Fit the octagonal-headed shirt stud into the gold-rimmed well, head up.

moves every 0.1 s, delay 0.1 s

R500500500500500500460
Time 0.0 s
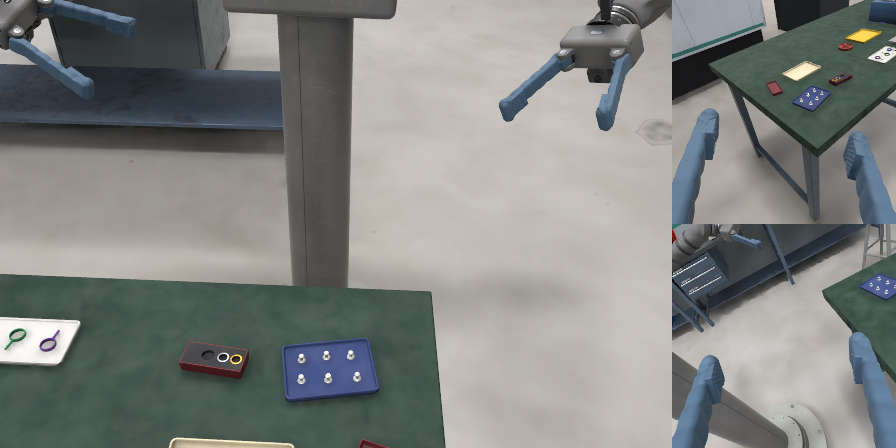C538 R421593460591540488477524406124e349602542 L570600431441534427433529568124e630592558

R504503495500500501460
R511509487499501502460
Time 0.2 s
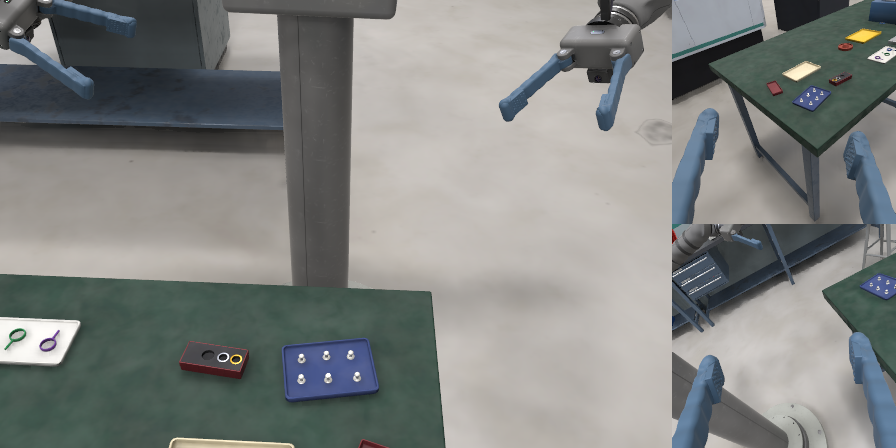C538 R421593460591540488477524406123e349602542 L570600431441534427433529568124e630592558

R520516474499501503460
R528523464498502505460
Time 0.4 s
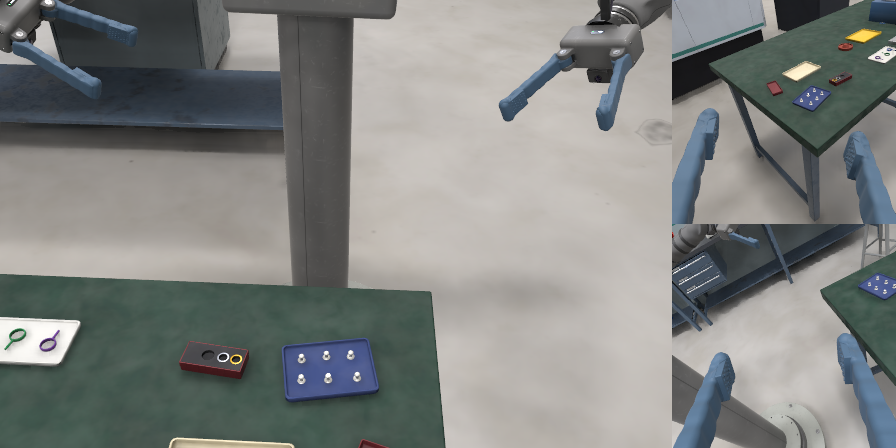C538 R423594458591541488477524406089e350602541 L570600431441534427433529568124e630592558

R533527455498503506460
R536529452498503507460
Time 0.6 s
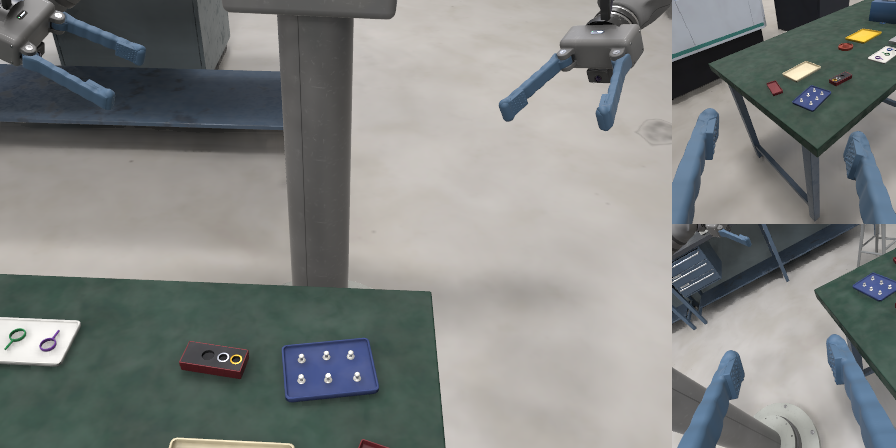C538 R429599450589544487475522406080e353605532 L570600431441534427433529568124e630592558

R537530450498503507460e525515453
R537530449497503507460e528515453
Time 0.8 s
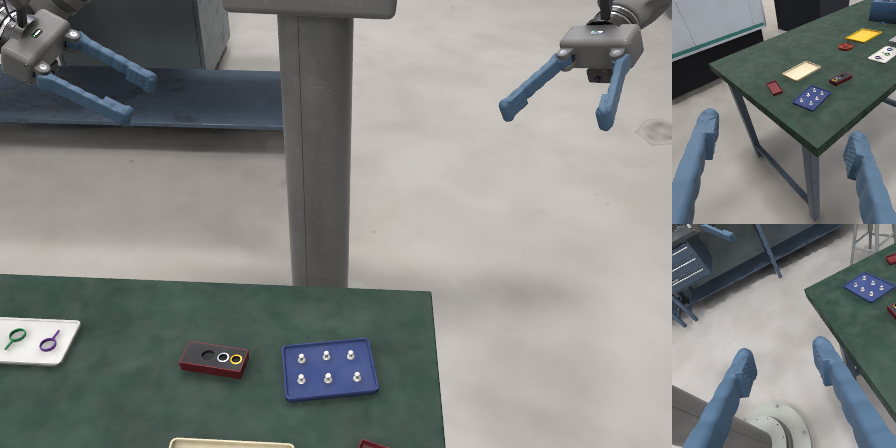C538 R435604442587547485473520406040e356607525 L570600431441534427433529568124e630591558

R537529448497503507475
R537529448497503507500
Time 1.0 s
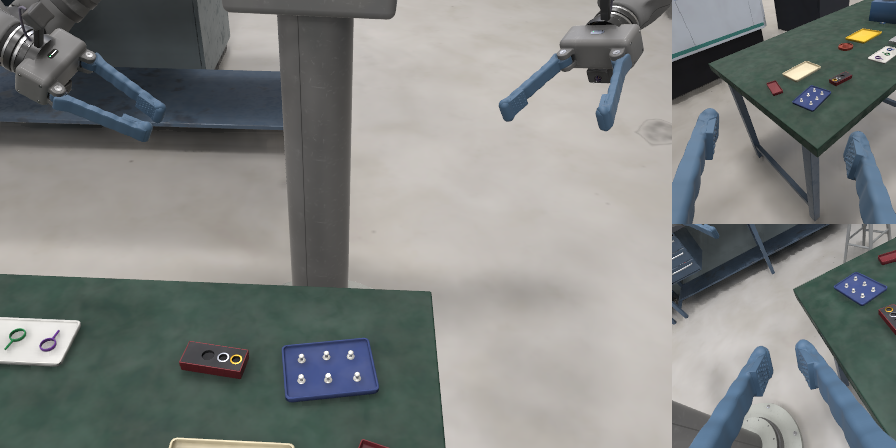C538 R440608436586549484472518406016e359609521 L570600431441534427433529568124e630591558

R536529448498504507500
R536529448498504507500
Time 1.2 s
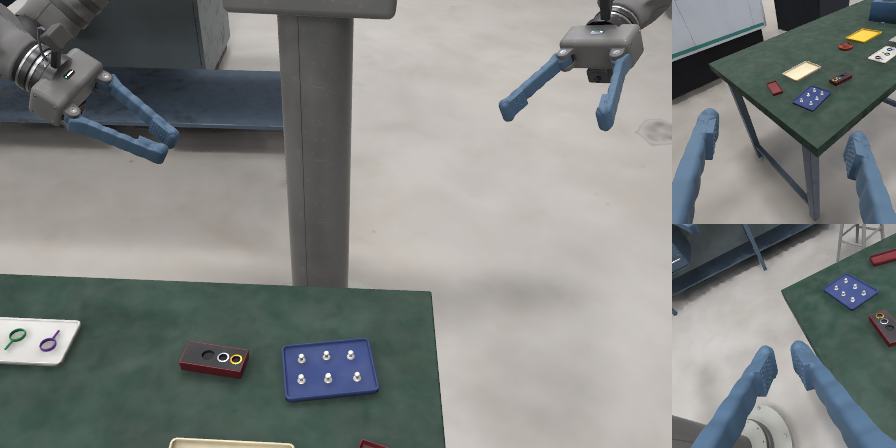C538 R446612427584552482470516406015e363610513 L570600431441534427433529568124e630591558

R536529448498504507500
R537529448497503507500
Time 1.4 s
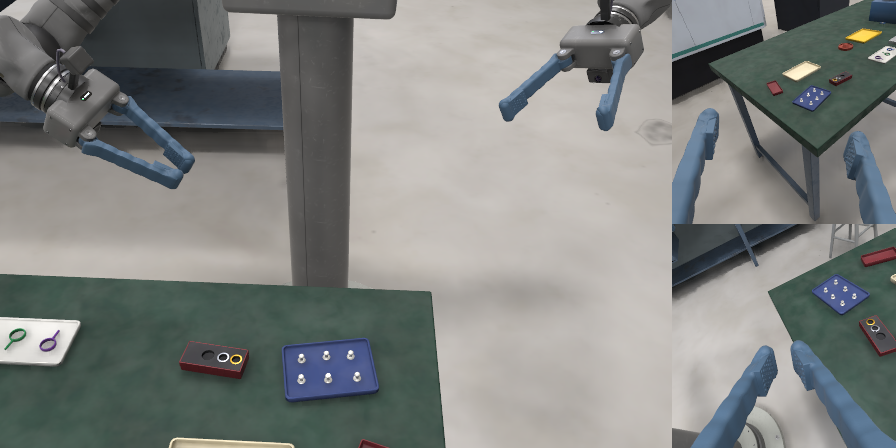C538 R453618417581555480468514406015e371611503 L570600431441534427433529568124e630591558

R537530449497503507500e540502460
R537530449497503507500e542500462
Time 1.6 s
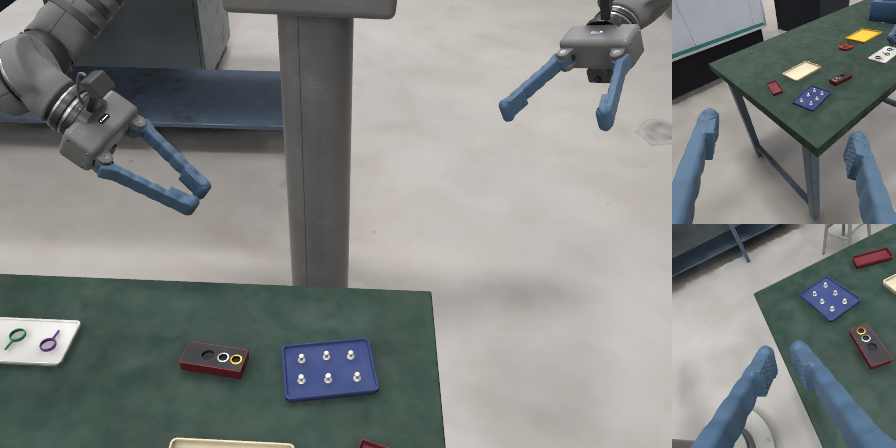C538 R459623409579558479466511407015e377611496 L570600431441534427433529568124e630591558

R537531450498504508500e544499463
R537531450498504508500
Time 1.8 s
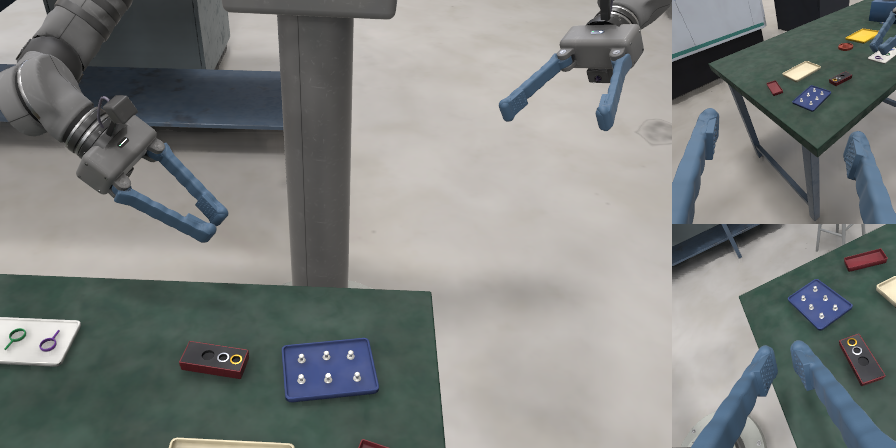C538 R465628401576561477465509407015e384611490 L570600431441534427433529568124e630591558

R537532451498504508500
R537533452497503508500
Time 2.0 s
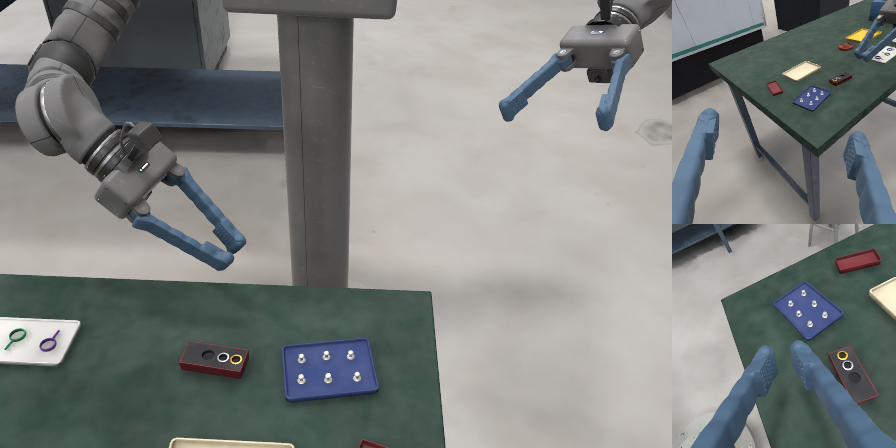C538 R469632395574563476463507407015e388610487 L570600431441534427433529568124e630591558

R535532456497503508500
R532529462498503507500
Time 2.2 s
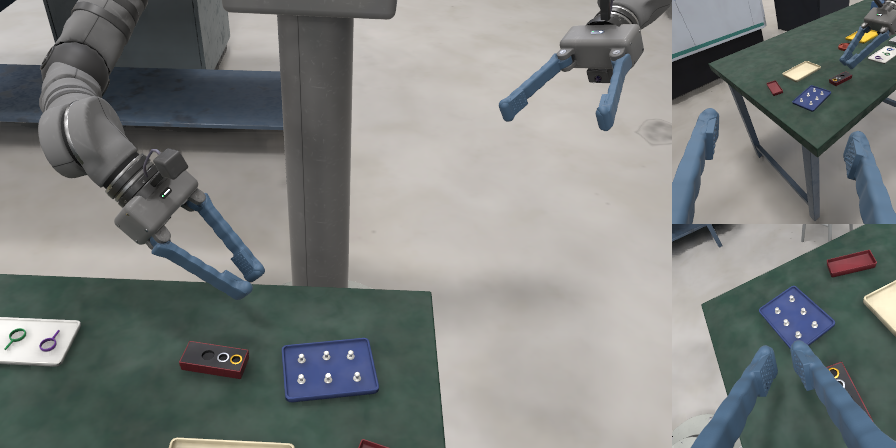C538 R475637387571566474462505408015e396609481 L570600431441534427433529568124e630591558

R526524471498503506500
R519519479
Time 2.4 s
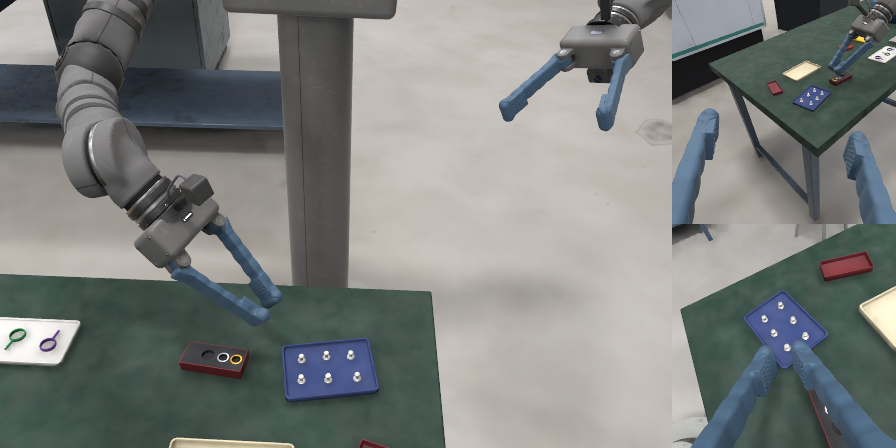C538 R481641381568568473461502408015e403607477 L570600431441534427433529568124e630591558

R512513487499502503500
hold
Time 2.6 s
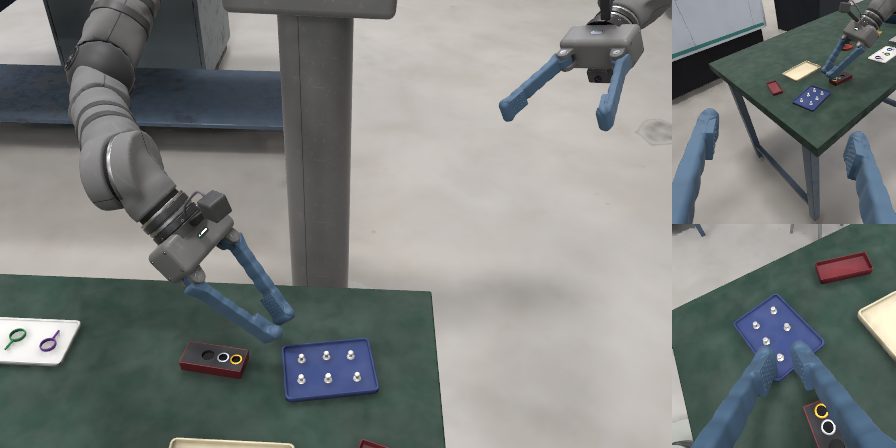C538 R484645377566569471460501408015e410605473 L570600431441534427433529568124e630591558

R503504497
hold
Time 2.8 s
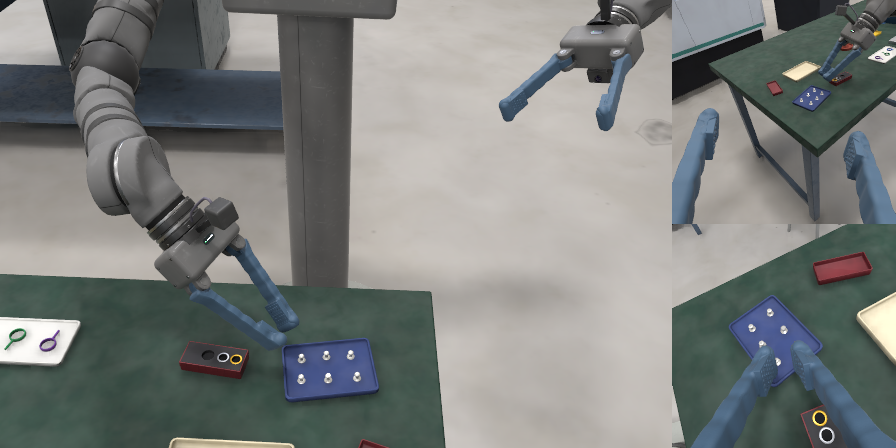C538 R485646377565570471459500409015e411605473 L570600431441534427433529568124e630592558

hold
hold
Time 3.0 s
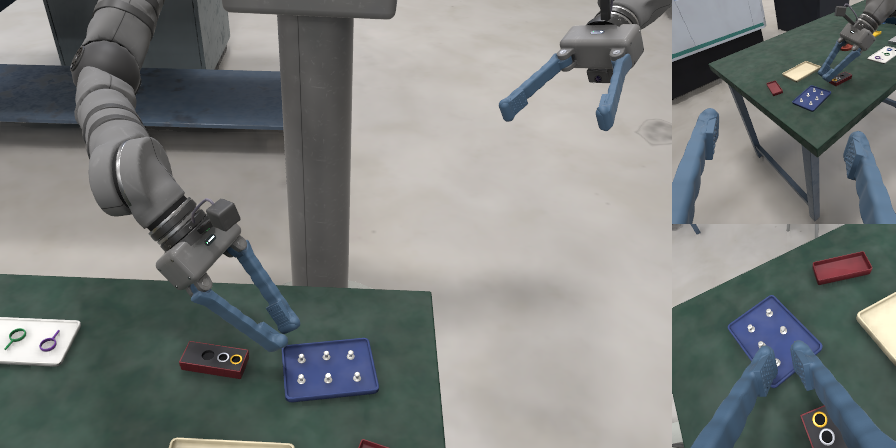C538 R485646377565570471459500409015e411605473 L570600431441534427433529568124e630592558

R506501497
R513502494
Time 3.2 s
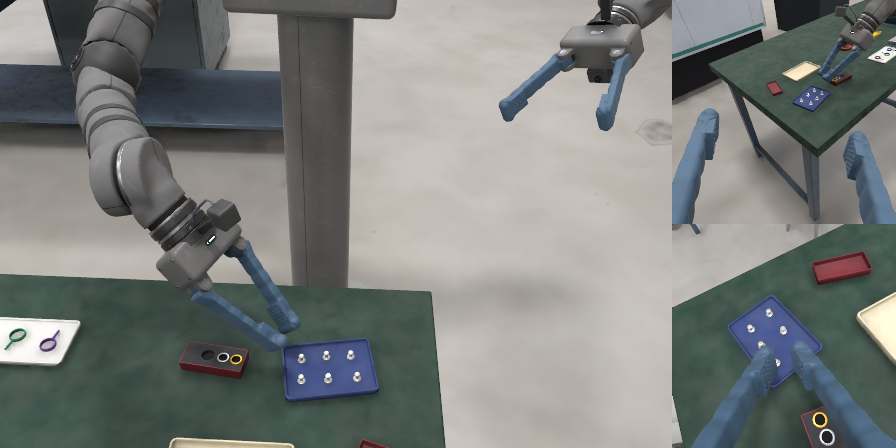C538 R485646377565570471459500409015e412605473 L570600431441534427433529568124e630592558

R521505491
R526508488
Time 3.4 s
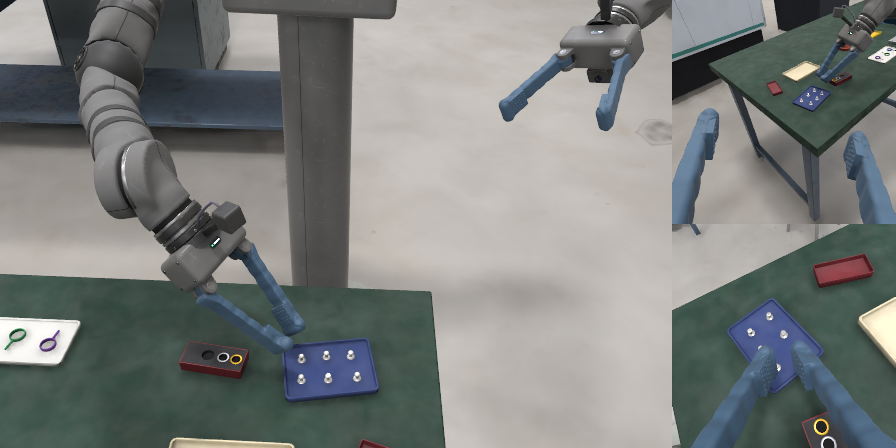C538 R488647375565570471459500409015e415604472 L570600431441534427433529568124e630592558

R529512487
R528515487499501500500
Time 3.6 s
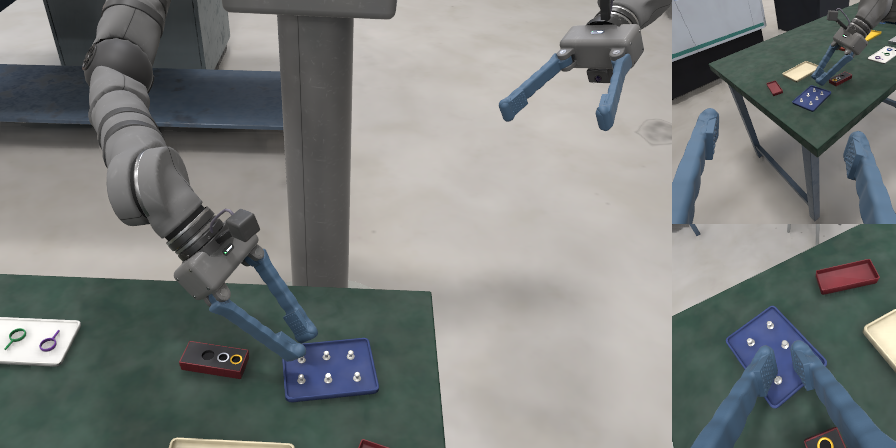C538 R493648373565570471459500409015e420602470 L570600431441534427433529568124e630592558

R523518490
R517517493
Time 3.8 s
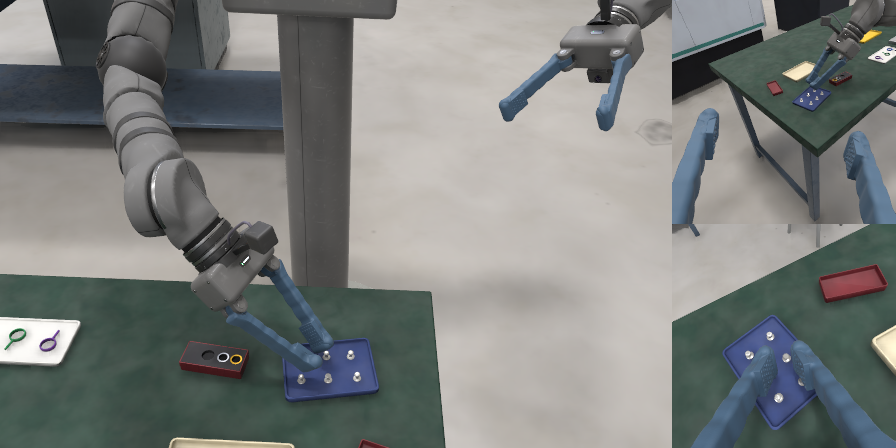C538 R496650372565570471459500409015e423601469 L570600431441534427433529568124e630592558

R510516495
R506513497
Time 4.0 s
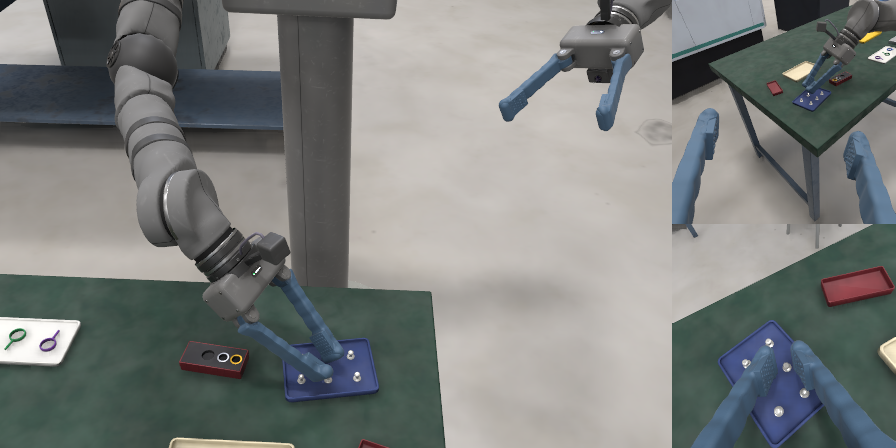C538 R499654370565570470459500409015e429600468 L570600431441534427433529568124e630592558

R503510498
hold
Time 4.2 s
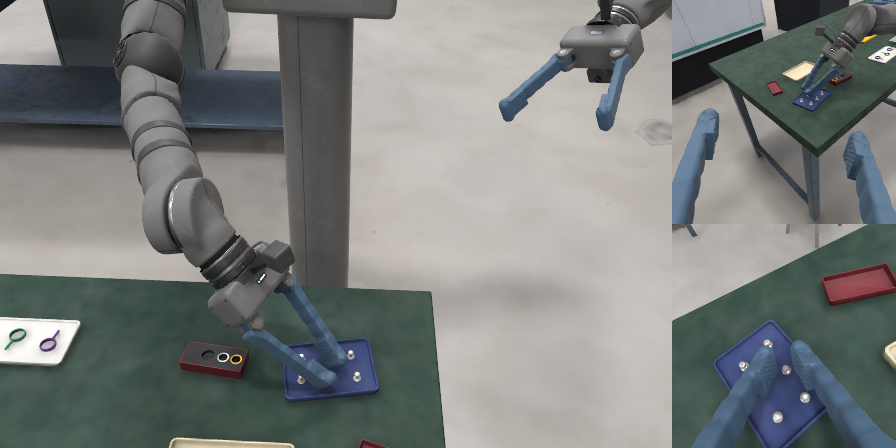C538 R500655370565570470459500409015e431599468 L570600431441534427433529568124e630592558

R501503500
hold
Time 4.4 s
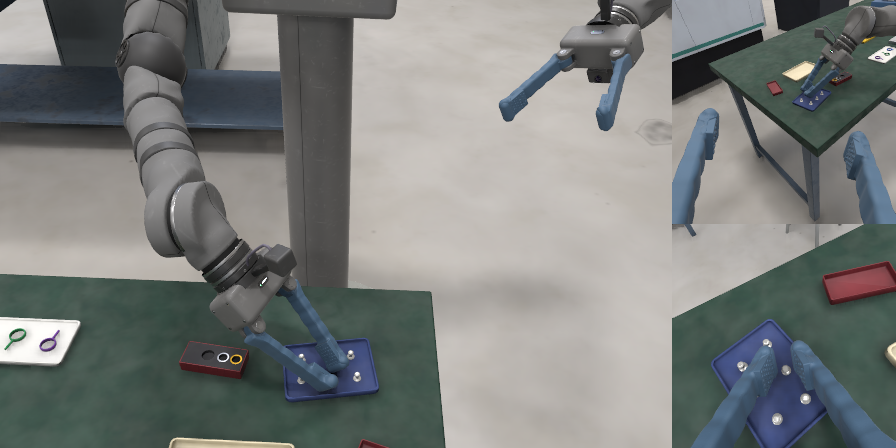C538 R500656370565570470458500409015e431599468 L570600431441534427433529568124e630592558

hold
hold
R500500500500500500485
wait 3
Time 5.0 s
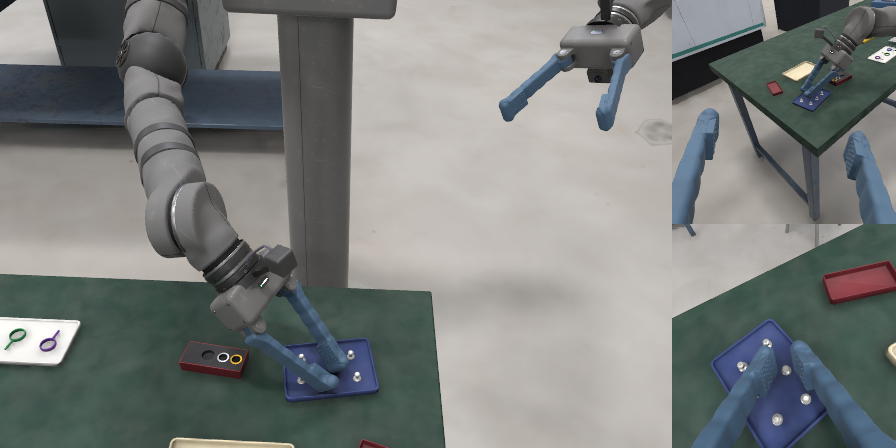C538 R500656370565570470458500409015e431599468 L570600431441534427433529568124e630592558

hold
hold
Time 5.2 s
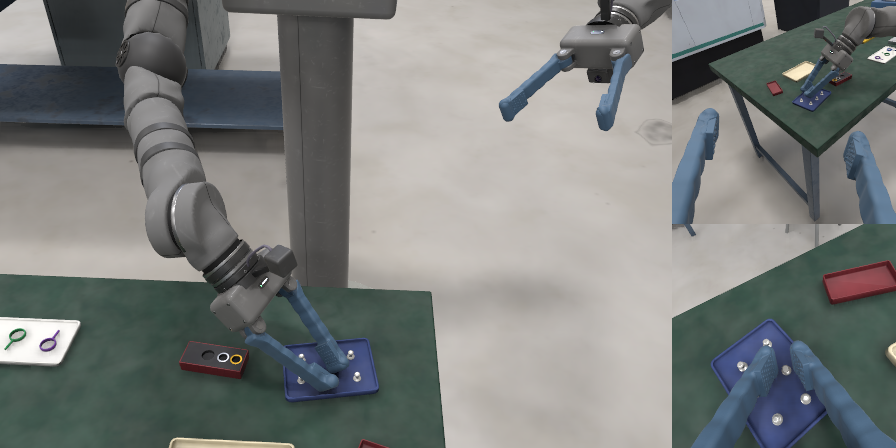C538 R500656370565570470458500409006e431599468 L570600431441534427433529568124e630592558

hold
R499496500500501500500
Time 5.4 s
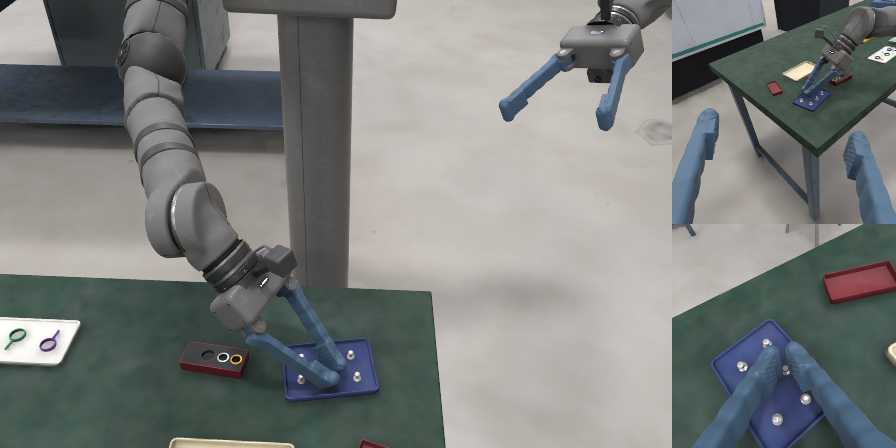C538 R500656370565570470458500409005e431599468 L570600431441534427433529568124e630592558

R497492500
R492486501500503500500e486508504
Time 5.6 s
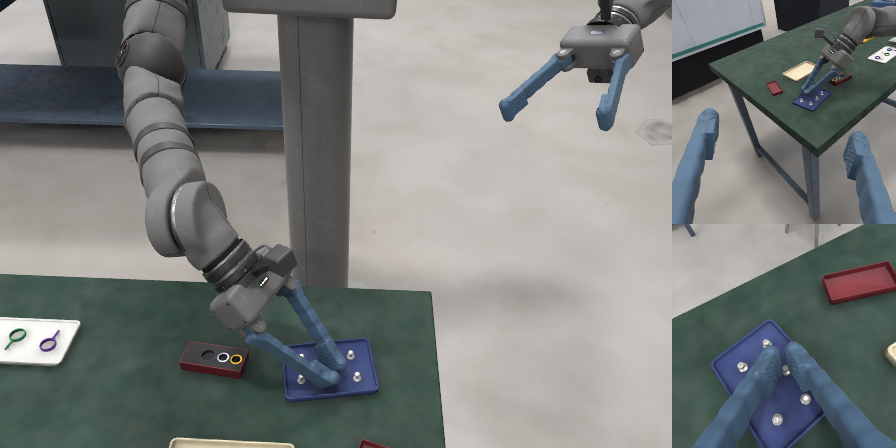C538 R500655370565570469458500409005e430600468 L570600431441534427433529568124e630592559

R485482503500504500500e478511507
R475481505500506500500e469515510
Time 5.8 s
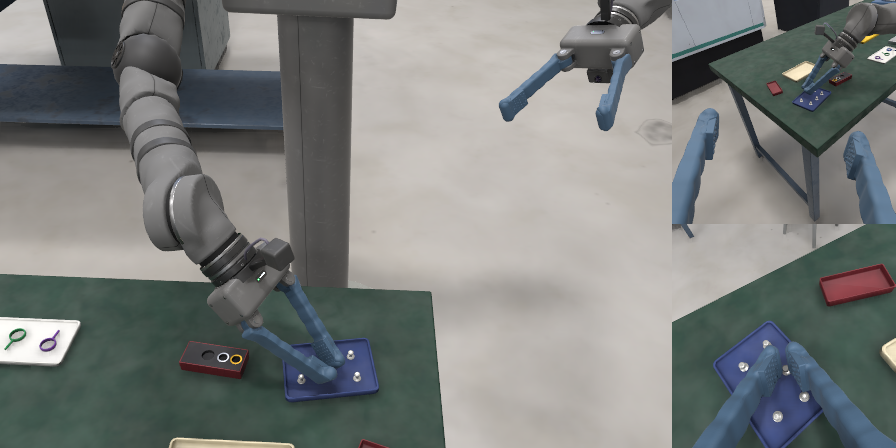C538 R498653370564570468456500410005e427601469 L570600431441534427433529568124e630592559

R467482506500506500500
R461487508500507500500
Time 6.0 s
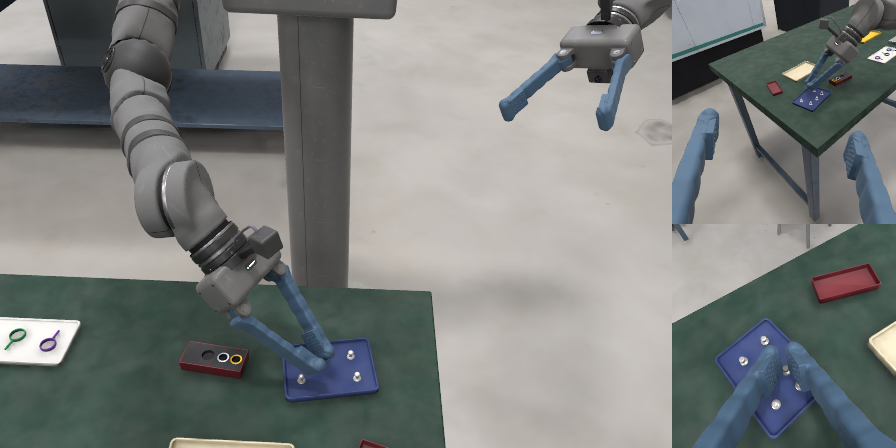C538 R493650371563570466453499412005e421604471 L570600431440534427433529568124e630592559

R458491508500507500500
R457497509501507500500
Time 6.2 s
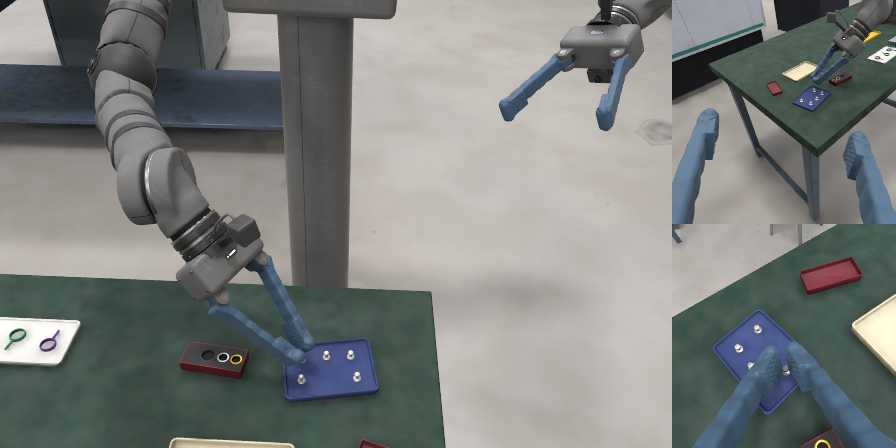C538 R487648372561570463449499414005e415606473 L570600431440534427433529568124e630592559

R457502509501507499500
R463507508500506499500
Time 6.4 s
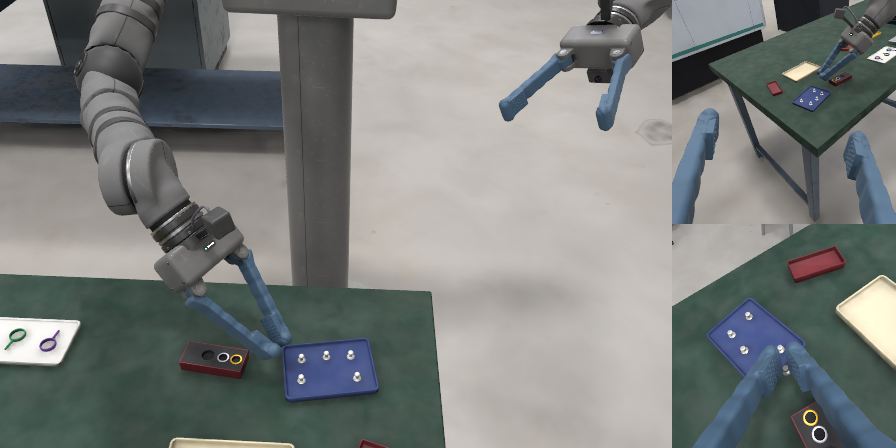C538 R480648374560570461446500416005e409608476 L570600431440534427433529568124e630592559

R470510506
R480512504500502500500
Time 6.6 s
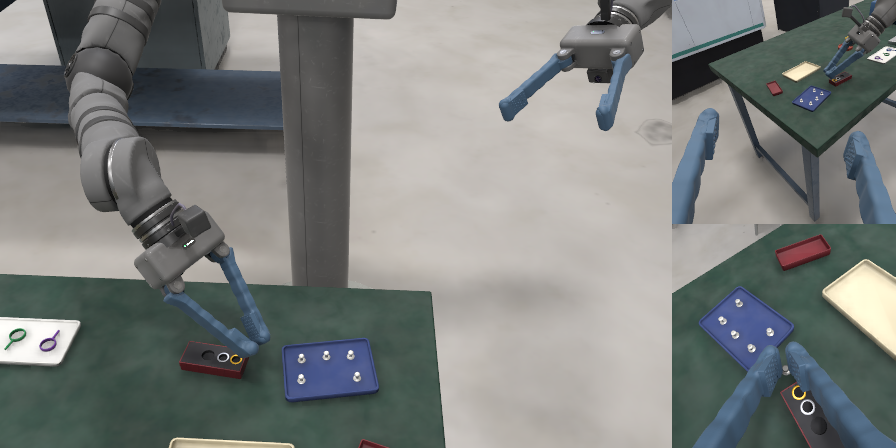C538 R474649375559570459443500418005e405610479 L570600431440534427433529568124e630592559

R488511502
R494508501
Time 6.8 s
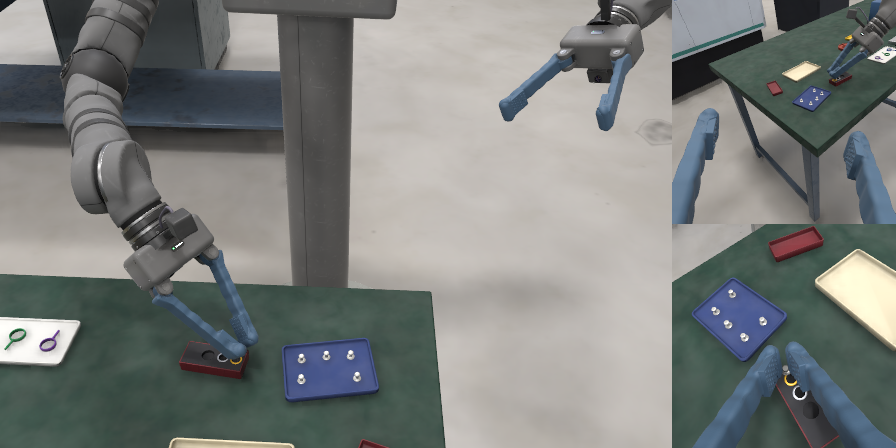C538 R471651375559570459443500418005e403611480 L570600431441534427433529568124e630592559

hold
hold
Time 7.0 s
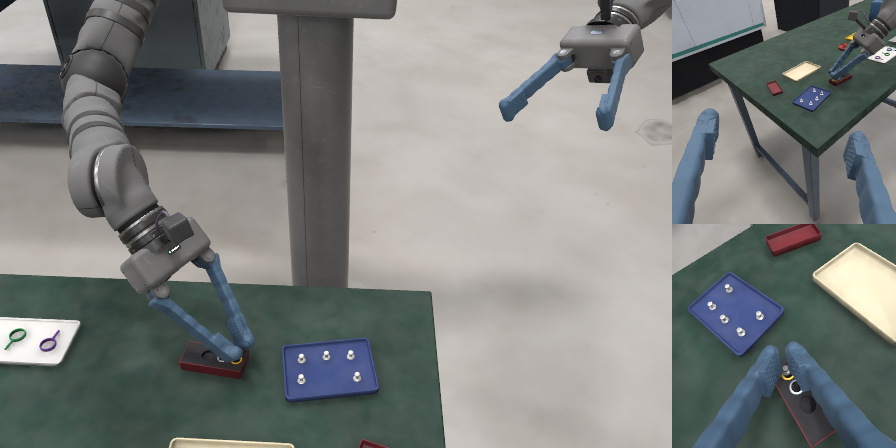C538 R471652375559570459443500418005e403611480 L570600431441534427433529568124e630592559

hold
R500502500
R500503499
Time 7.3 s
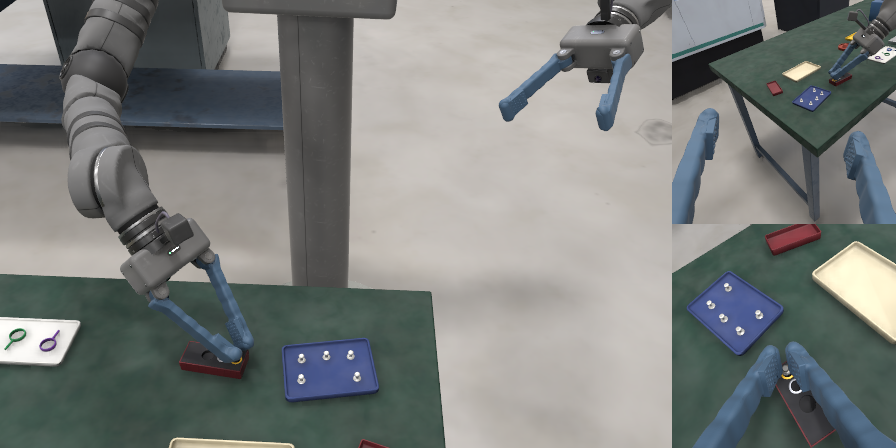C538 R471652375559570459443500418005e403611480 L570600431441534427433529568124e630592559

R500504500
R500504500
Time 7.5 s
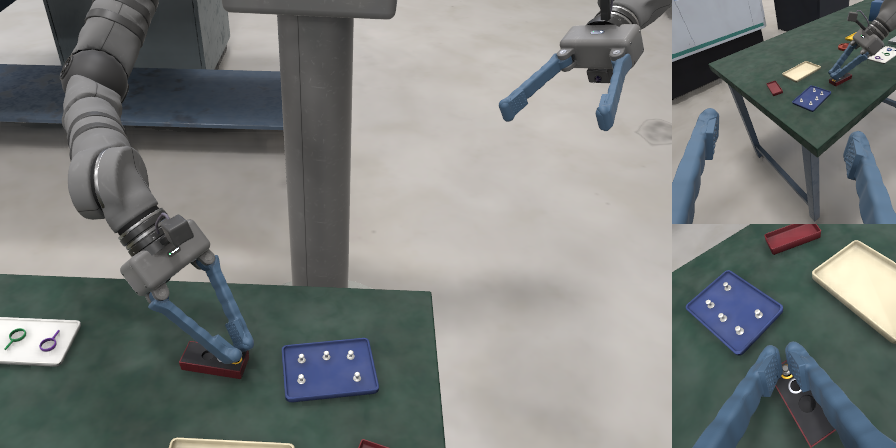C538 R471653375559570459443500418005e403611480 L570600431441534427433529568124e630592559

R500503500e504504502
R500503500
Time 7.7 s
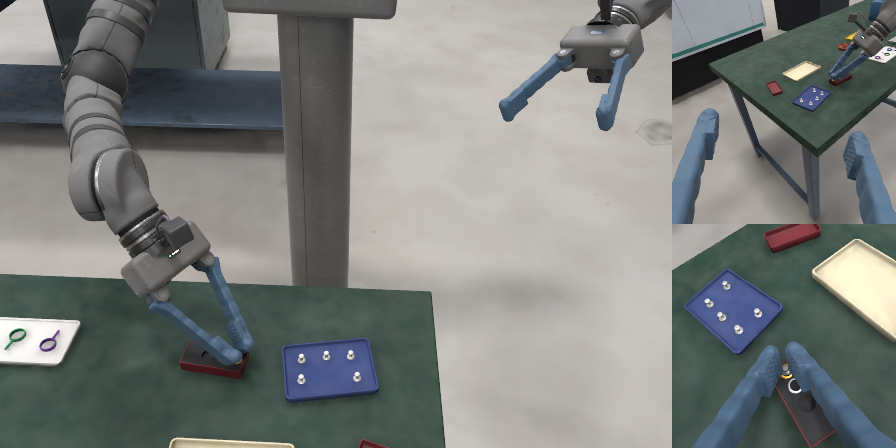C538 R471653375558570459443500418005e403612480 L570600431441534427433529568124e630592559

hold
hold
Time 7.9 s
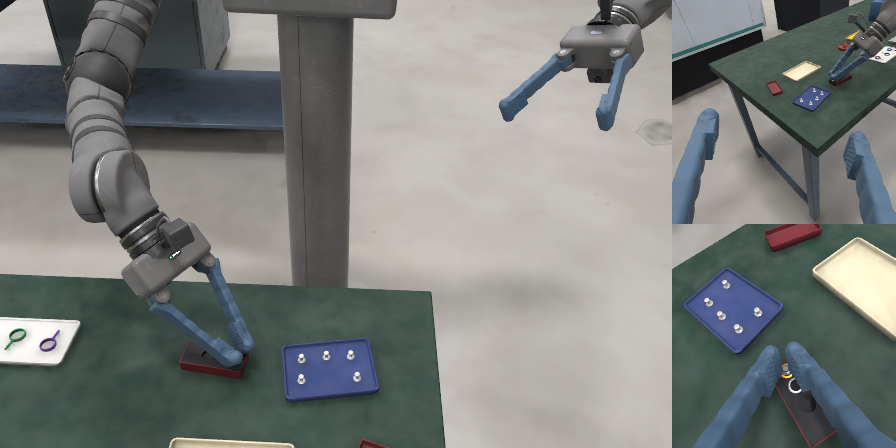C538 R471654375559570459443500418005e404612481 L570600431441534427433529568124e630592558

hold
R500501500500500500510
R500501500500500500507
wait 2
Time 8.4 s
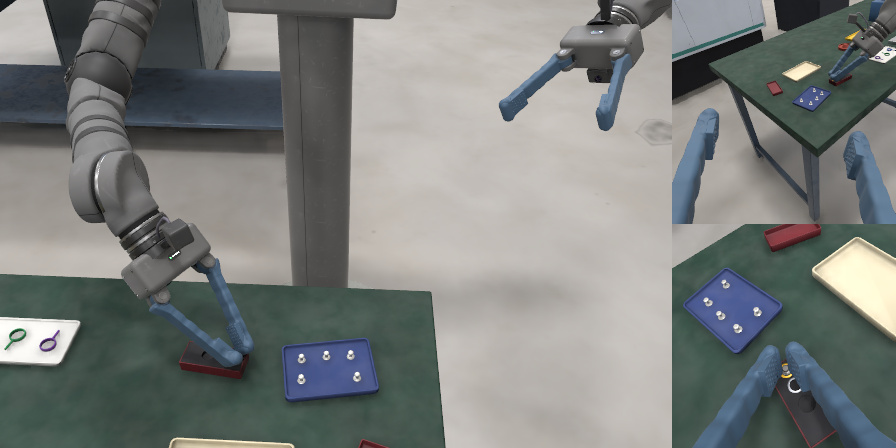C538 R471654375559570459443500418005e405613481 L570600431441534427433529568124e630592558

hold
R500501500
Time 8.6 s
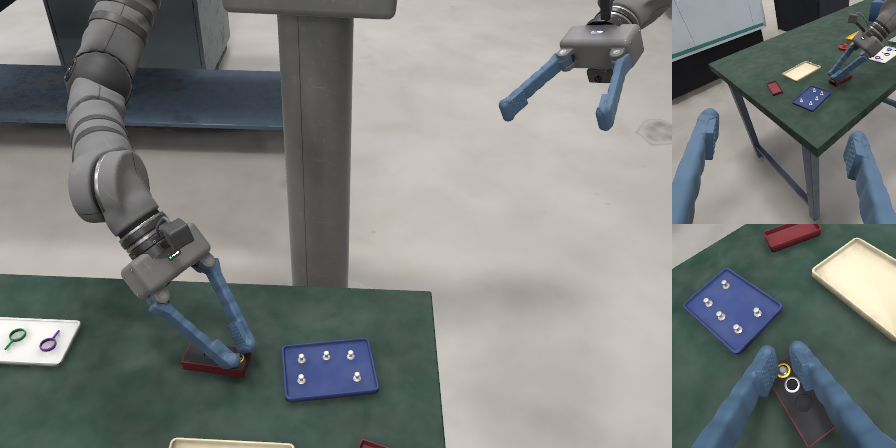C538 R471654375559570459443500418013e405612481 L570600431441534427433529568124e630592558

R499499501
R498494501
R495486504
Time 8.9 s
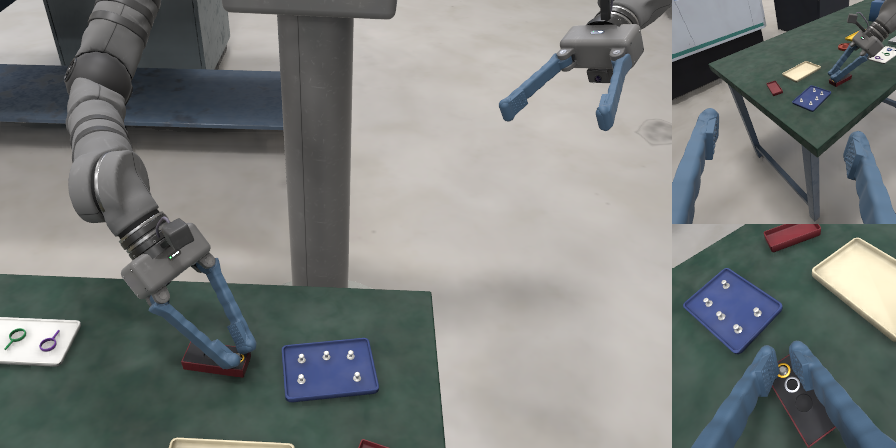C538 R471653375559570459443500418013e404612481 L570600431441534427433529568124e630592559

R492477506
R486471510500500500540
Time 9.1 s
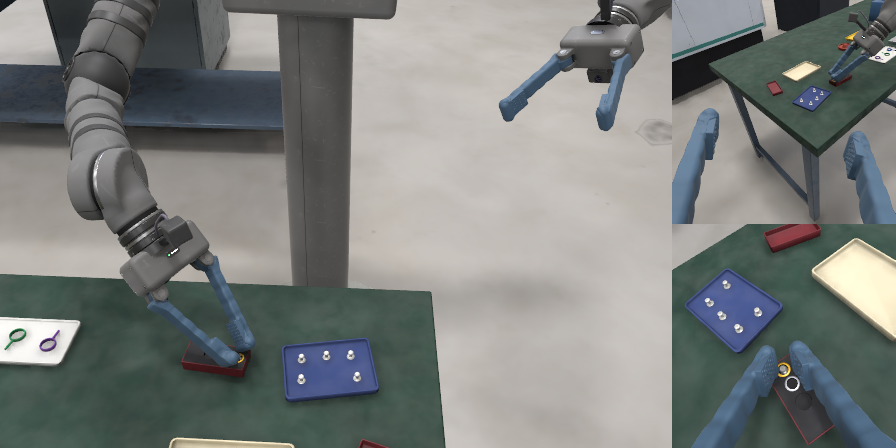C538 R470652376558570459443500418013e403612481 L570600431441534427433529568124e630592559

R481465514500500500540
R475463518500500500540
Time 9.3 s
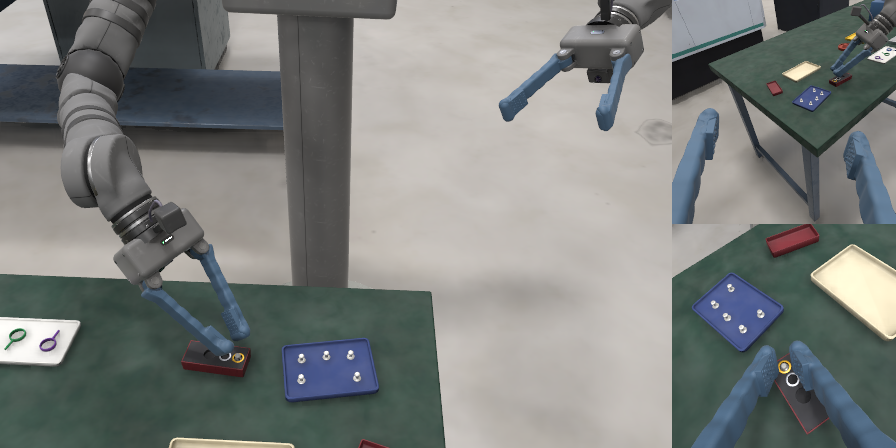C538 R468646377558570458442499418013e398611482 L570600431441534427433529568124e630592559

R472463520500500500540
R472467520500500500531
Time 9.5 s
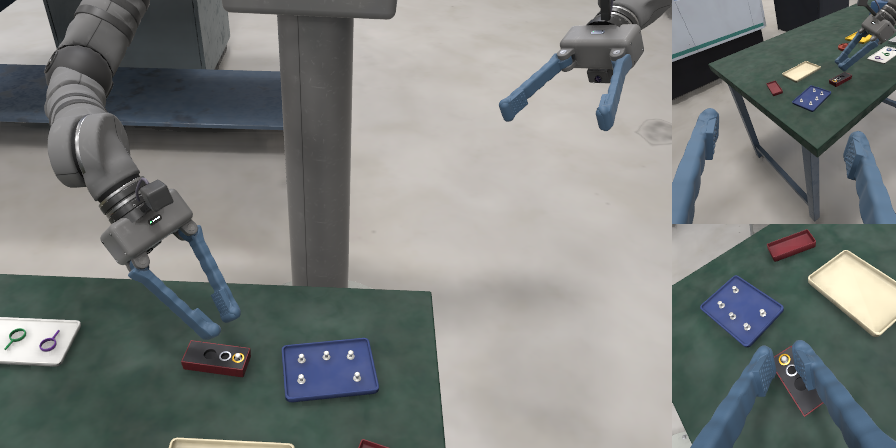C538 R464640380558570458442499419042e392610484 L570600431440534427433529568124e630592559

R476473518
R483482513
